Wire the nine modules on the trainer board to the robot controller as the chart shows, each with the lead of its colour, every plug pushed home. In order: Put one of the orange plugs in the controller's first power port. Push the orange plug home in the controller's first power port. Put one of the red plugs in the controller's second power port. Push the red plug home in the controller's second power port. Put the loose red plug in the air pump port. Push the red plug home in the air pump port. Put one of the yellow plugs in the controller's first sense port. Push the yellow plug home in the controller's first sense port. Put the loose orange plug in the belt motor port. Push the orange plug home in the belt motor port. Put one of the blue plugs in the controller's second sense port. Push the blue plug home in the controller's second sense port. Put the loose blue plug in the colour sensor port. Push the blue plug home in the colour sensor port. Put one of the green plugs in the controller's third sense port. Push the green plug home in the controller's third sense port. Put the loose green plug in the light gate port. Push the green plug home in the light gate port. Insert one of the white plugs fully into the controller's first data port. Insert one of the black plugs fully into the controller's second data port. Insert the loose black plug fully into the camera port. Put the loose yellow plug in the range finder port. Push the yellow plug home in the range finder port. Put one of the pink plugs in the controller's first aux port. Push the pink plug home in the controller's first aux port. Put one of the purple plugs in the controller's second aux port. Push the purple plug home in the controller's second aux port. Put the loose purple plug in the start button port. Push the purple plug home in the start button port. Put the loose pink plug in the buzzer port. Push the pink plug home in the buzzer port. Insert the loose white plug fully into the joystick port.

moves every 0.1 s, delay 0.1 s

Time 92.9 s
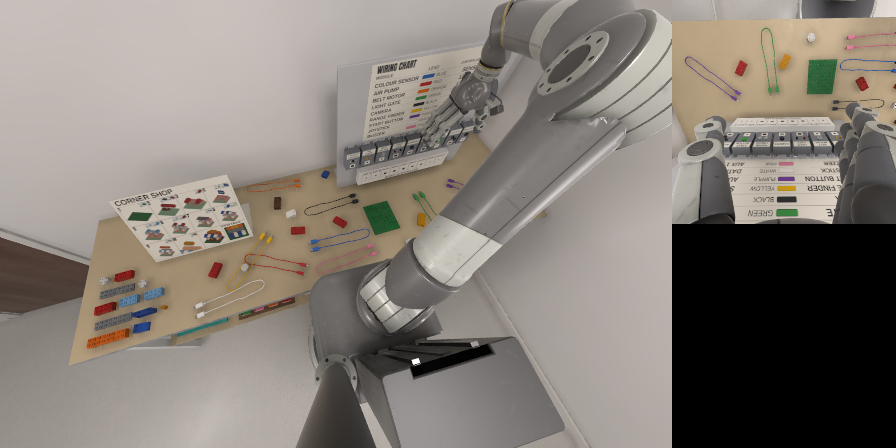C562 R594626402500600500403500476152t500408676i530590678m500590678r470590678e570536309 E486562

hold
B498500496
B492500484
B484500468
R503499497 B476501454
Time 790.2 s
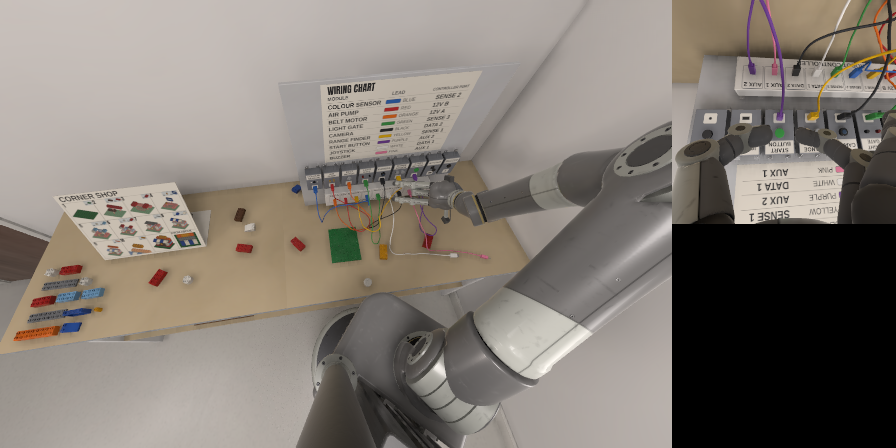C562 R585674383480563575402493479028t500474658i530624657m500524660r470624657e591545288 E533562

R525491468487518500500
R531499472484522500500
R533504474482525501500
R534505476481527503500
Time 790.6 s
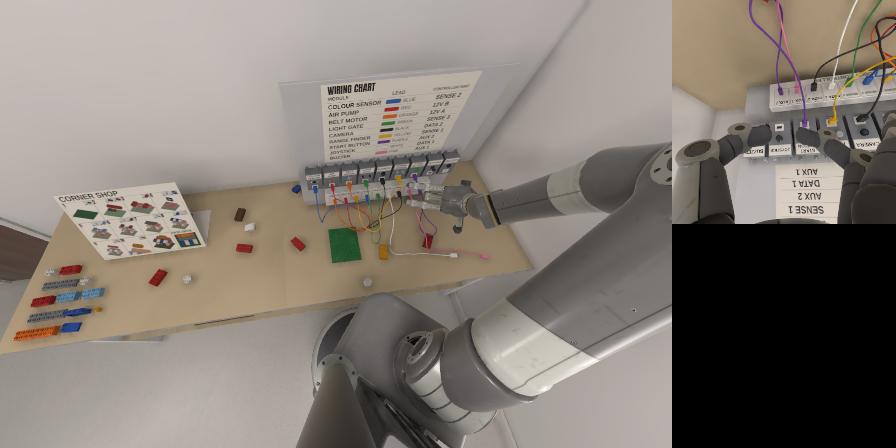C562 R597671369500576565401492509028t500473658i530624657m500525660r470624657e582534277 E533562

R536506476481528505500
R538508475483529506500
R538511474488530506500
R535515475493529504500
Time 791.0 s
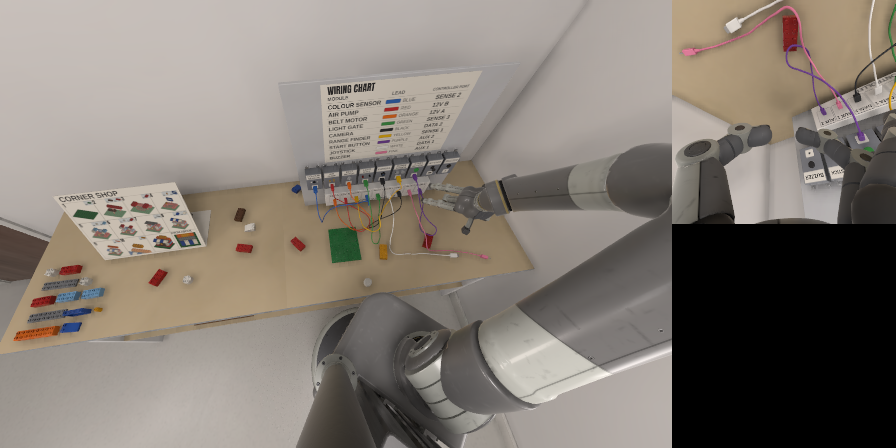C562 R614674357515590540414492551028t500473658i530624657m500525660r470625657e586533272 E533562

R532518477497527501500
R531518479499526499500
R530518480500525498500
R529518480501524497500
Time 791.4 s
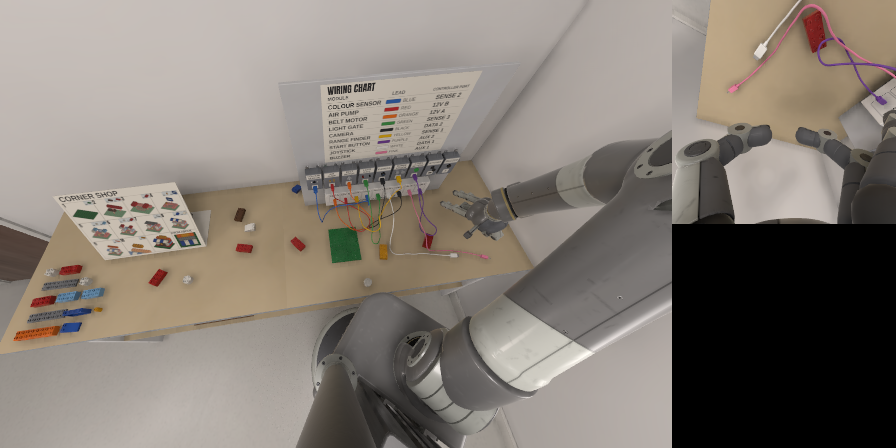C562 R628682347527592528442492581028t500473658i530624657m500525660r470625657e582535280 E533562

R529518480501523497500
R530522481500523497500
R533527482500523496500
R529528486500518496500
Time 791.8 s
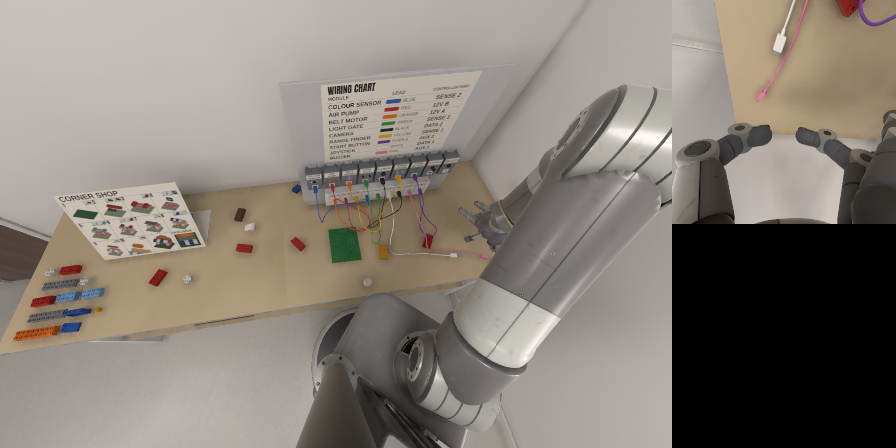C562 R641692338538591517474492596028t500473658i530624657m500525660r470625657e575542295 E533562

R522527492500512497500
R514522495500506498500
R508515498500502499500
R503508501
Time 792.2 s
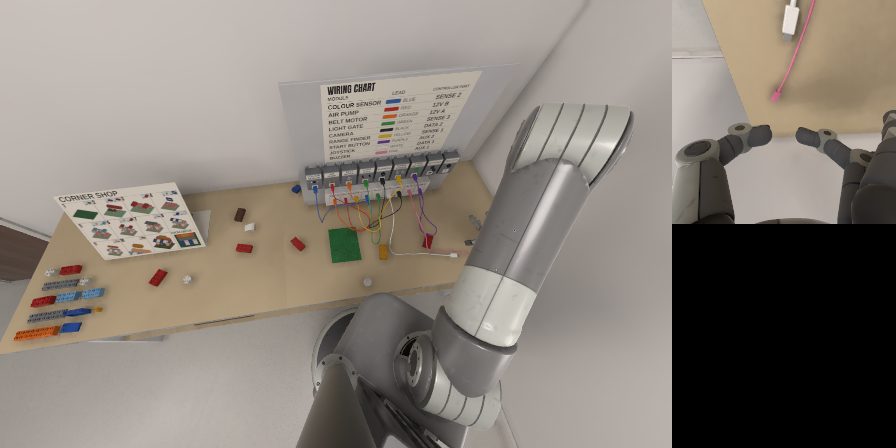C562 R650703334542590511490493599028t500473658i530624657m500525660r470625657e574554308 E533562

hold
hold
hold
R501505499t500503500m500498500
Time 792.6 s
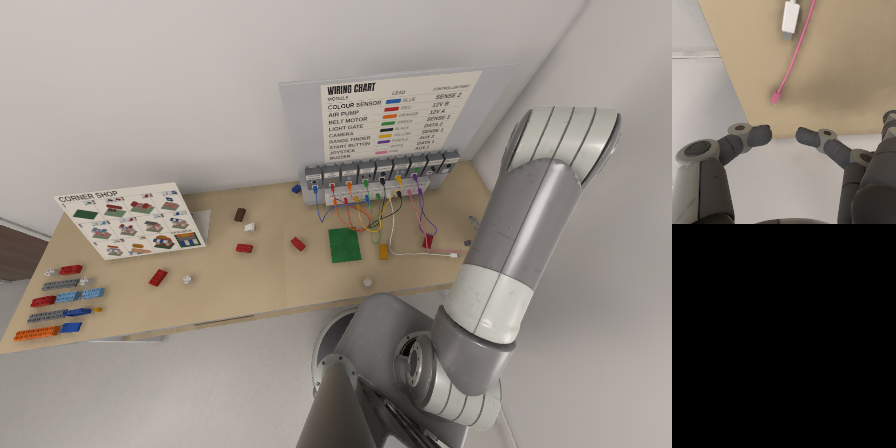C562 R651704334543590511490493599028t500473658i530624657m500525660r470625657e574556310 E533562

R502512499500501500500t500503499i500500501m500497499r500499501
R504521500500503500500t500505498i500496504m500493497r500497503
R505528500500505500500t500501499i500500501m500497499r500500501
R507534499500505499500t500503499i500495504m500495498r500495504
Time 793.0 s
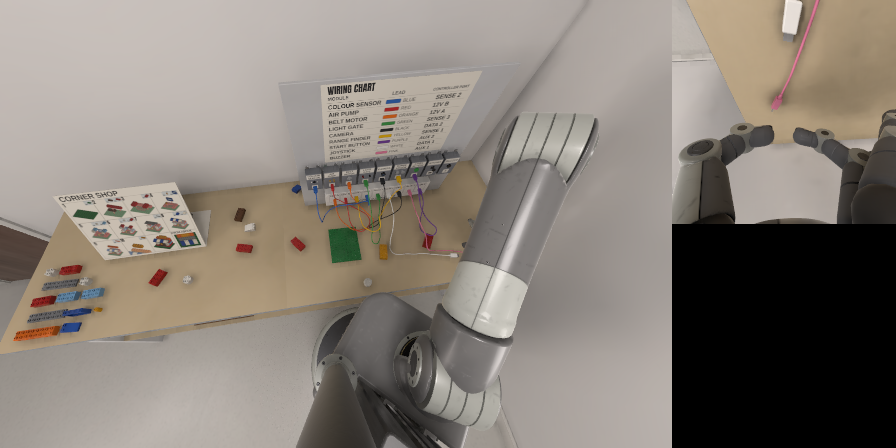C562 R652711334543590509493493600020t500476657i530623659m500520659r470623658e575561313 E533562

R508536499500505499500t500499501i500502498m500502502r500501499
R508532499500504500500i500503497r500502498e502534517
R508526499500503500500i500505496e503527512
R506517499i500505496m500502500
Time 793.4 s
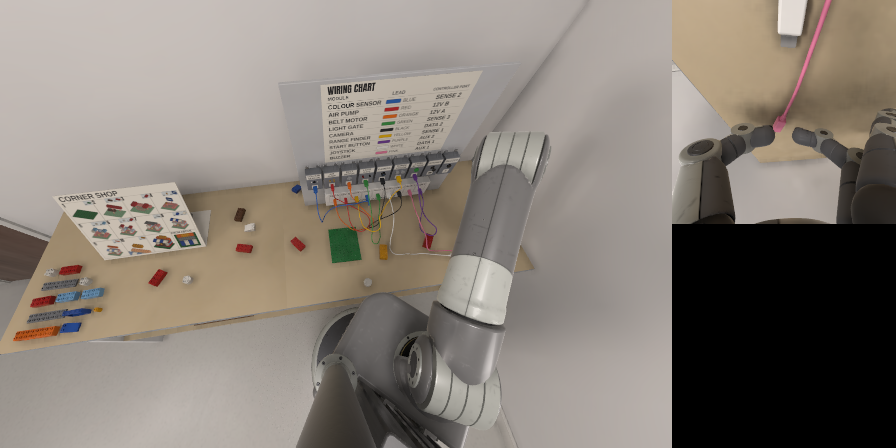C562 R655725334544590506500494600021t500476658i530621660m500521660r470624658e576576322 E533562

R504510500m500501500
R503505500
R501503500
R501503500500501500500i500502498
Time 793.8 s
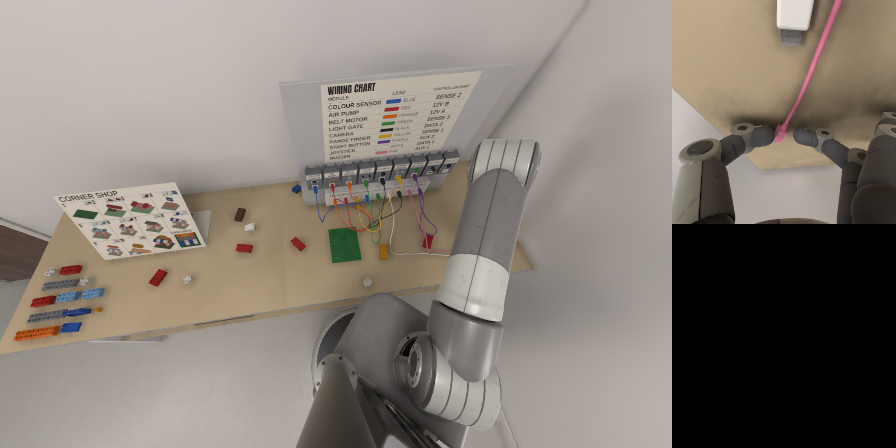C562 R657729334544590506500493600022t500476657i530624658m500522660r470624657e578581324 E533562

hold
R500502500t500499502i500504496
Ri500502498
Rt500503502i500501499m500496500
Rt500504501m500495500
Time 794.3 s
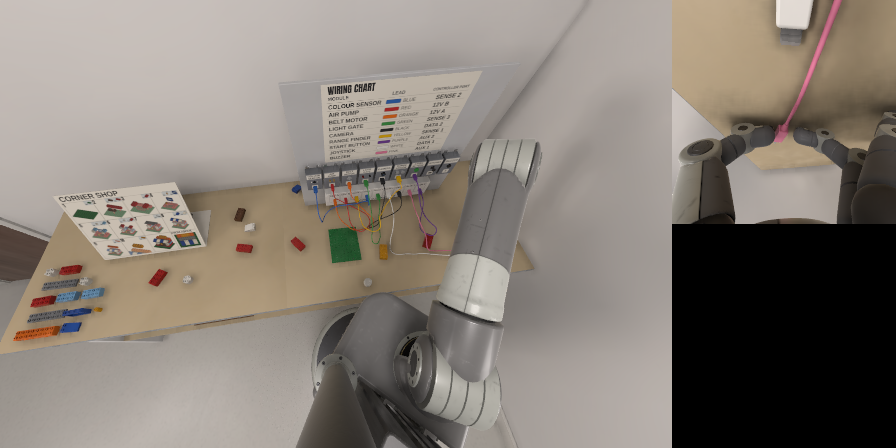C562 R657729334544590505501493600022t500477657i530624657m500522660r470624657e578581324 E533562

Rm500495500
Rt500503501m500495500
Rt500503501m500495500
Rm500495500
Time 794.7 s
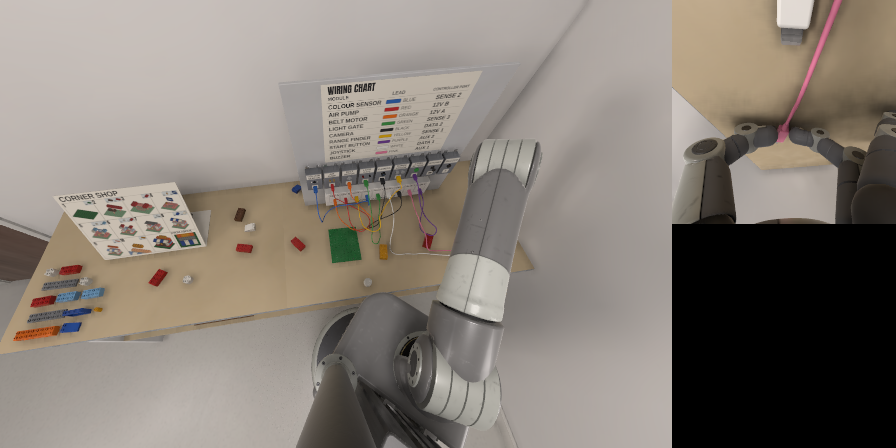C562 R657729334544590505501494600012t500481657i530624657m500516660r470624657e578581324 E533562

Rt500501499i500499500m500495497r500499501
Rt500507495i500497503m500485490r500495505
Rt500513491i500494505m500477484r500493506
Rt500515491i500491507m500477485r500493506
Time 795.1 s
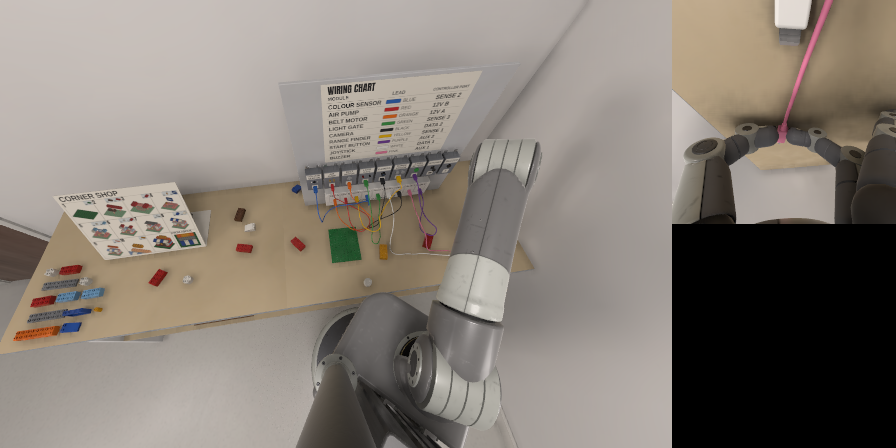C562 R657729334544590506501493600008t500482657i530623659m500512658r470622659e578581324 E533562

Rt500516491m500476485r500492506
Ri500492506r500492506
Rt500516491r500492506
Ri500492506r500492505
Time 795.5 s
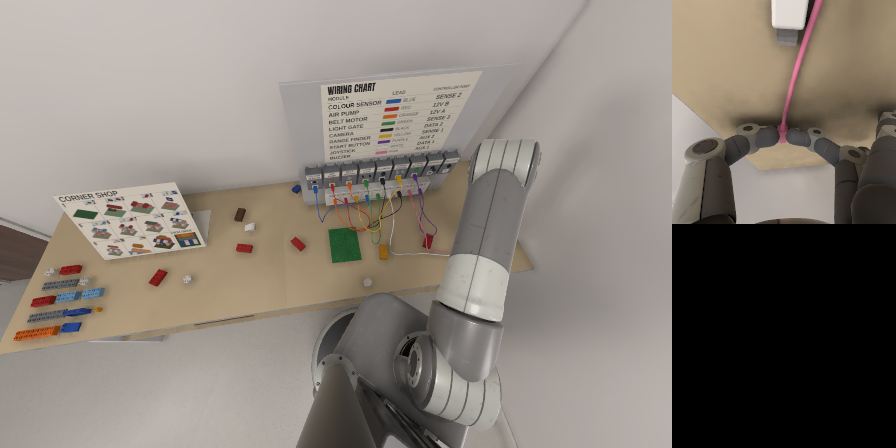C562 R657729334544590507501492600006t500482657i530621660m500512659r470612667e578582324 E533562

Rr500493504
hold
Rr500494503
R500500498r500494503
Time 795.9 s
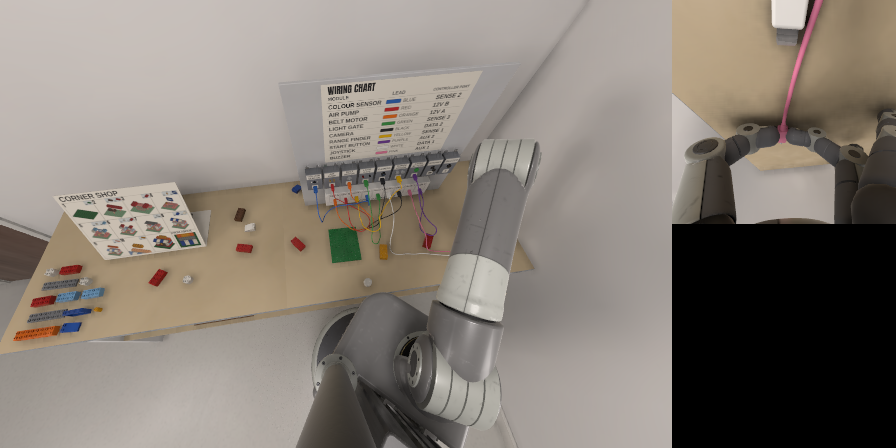C562 R657729334544590507501492600006t500483657i530620661m500512659r470604672e578582324 E533562

R500497498r500494503
R500493498i500492506r500495502
R500489499i500492506r500496502
R500485500t500514491i500492505m500477486r500496502
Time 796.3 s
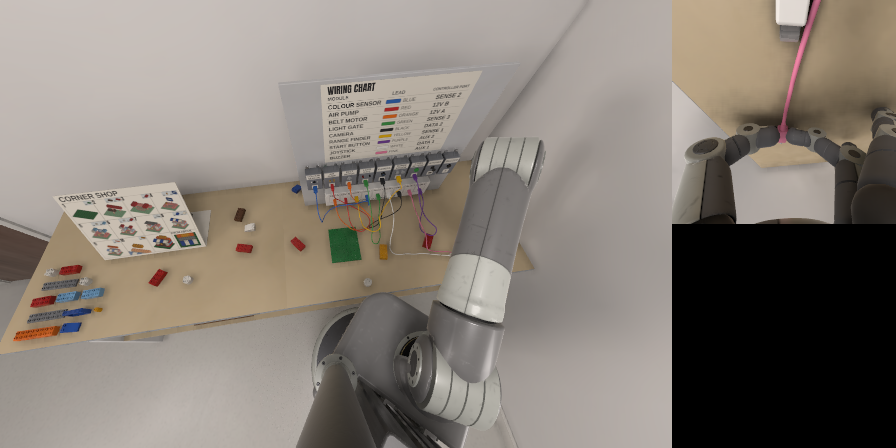C562 R657727333544590506501493600006t500483657i530614666m500512659r470597675e578580323 E533562

R500483500t500511493i500492505m500482490r500495502
R500483500t500508496i500492505m500487494r500495502
R500486500t500507496i500492505m500489495r500497501
R500492500i500492505r500501500
